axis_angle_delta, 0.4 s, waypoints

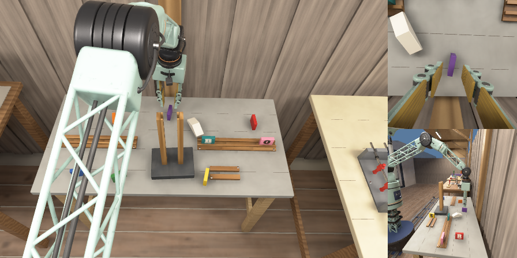R 1008 -142 101, 1 4 -100, 12 99 4, 45. Base. Camera 232 -202 1017, 57 -4 -82, -2 -100 4

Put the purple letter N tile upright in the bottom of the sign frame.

position: 0.0 0.1 -3.7; rotation: -0.59 0.15 -0.79 4.2
base: 0.0 0.0 0.0
